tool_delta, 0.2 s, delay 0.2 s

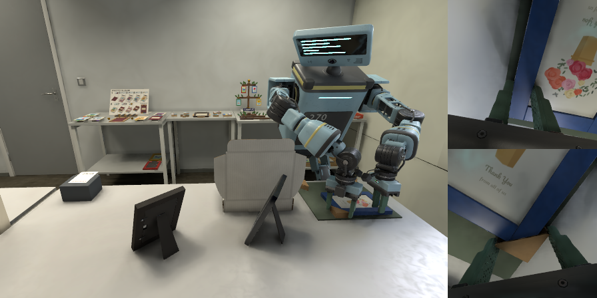R 432 508 774, 0 100 1, 73 0 -68, 69. L 582 501 782, 0 100 -3, -3 3 100, 26. Base. Camera 536, 0 32 95, 100 0 0

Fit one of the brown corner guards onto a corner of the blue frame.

R502500500500500500510 L500500500500500500514 B500500500
